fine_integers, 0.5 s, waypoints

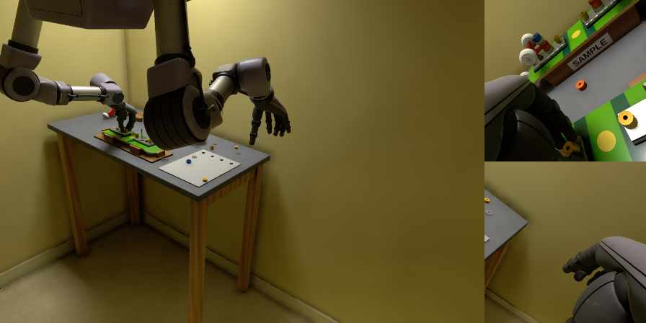R 306 -330 1006, 0 0 -100, 100 0 0, 96, tips 15 -12 123, 26 105 124, 5 106 125, -16 106 122, -40 102 103. L 316 326 847, -3 11 -99, -99 -16 1, 15, tips 15 -30 124, 22 -61 126, 5 -60 125, -12 -42 57, -27 -39 52. Base. Camera -499 -775 1348, 76 48 -43, 57 -82 8
30612,-32971,100599,22209,22202,-18,9600,1502,-1205,12306,2592,10542,12444,500,10633,12532,-1610,10618,12174,-3972,10202,10319,31581,32634,84728,-23357,19970,1403,1526,1476,-3034,12439,2166,-6075,12560,500,-6046,12508,-1170,-4221,5659,-2748,-3901,5235,0,0,0

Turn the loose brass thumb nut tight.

30640,-32934,100593,22211,22215,-2,9600,1499,-1201,12307,2591,10539,12445,500,10631,12533,-1610,10615,12175,-3972,10200,10320,31800,32641,84823,-28180,12583,1729,1593,1480,-3097,12438,2166,-6274,12560,500,-6137,12511,-1145,-4035,6530,-2722,-3806,5926,-1,-7,0
